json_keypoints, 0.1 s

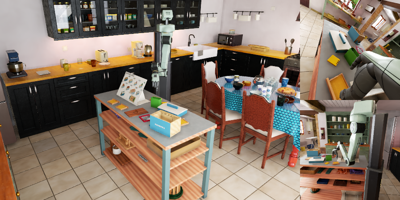R 560 -254 136, 1 0 -100, 96 -27 0, 53, tips 20 7 149, 20 105 150, 8 53 90, -14 48 80. Base. Camera 2900 -874 1007, -90 21 -39, 23 97 -1
{"arm": {"points": [559.3, -254.3, 255.5, 524.9, -244.5, 135.3, 594.9, -264.1, 135.7], "thumb": [19.9, 7.1, 148.8], "index": [19.6, 105.1, 150.1], "middle": [7.8, 52.7, 89.7], "ring": [-13.5, 48.2, 79.9]}, "base": [0.0, 0.0, 0.000]}

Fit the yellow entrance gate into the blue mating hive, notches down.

{"arm": {"points": [559.6, -254.5, 255.3, 525.2, -244.6, 135.2, 595.3, -264.3, 135.5], "thumb": [19.9, 7.1, 148.7], "index": [18.9, 105.4, 150.0], "middle": [7.8, 52.2, 89.7], "ring": [-13.5, 48.2, 79.5]}, "base": [11.0, 0.0, -0.007]}
